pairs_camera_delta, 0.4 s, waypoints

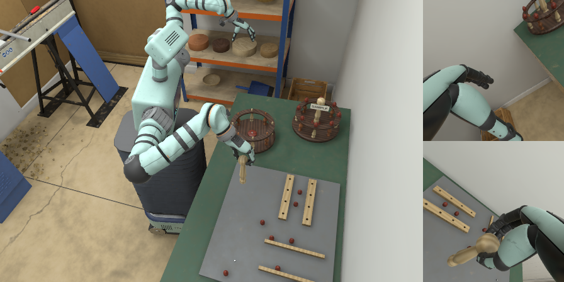R 109 63 1083, 9 66 75, 84 35 -41, 27, tips 12 19 104, 20 59 105, 5 59 105. L 160 -514 1593, 8 66 75, -99 -2 13, 81, tips 13 10 103, 18 -89 104, 3 -90 105. Base. Camera 2014, -8 -66 -75

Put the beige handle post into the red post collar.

R: position x=+25 y=-119 z=+78 rotation rx=-1.1 ry=-16.4 rz=-19.4 grip=-14 thumb thumb_x=+1 thumb_y=+13 thumb_z=-3 index index_x=-1 index_y=-7 index_z=-2 middle middle_x=+0 middle_y=-7 middle_z=-2 | L: position x=+0 y=+0 z=+0 rotation rx=-0.1 ry=+0.0 rz=+0.0
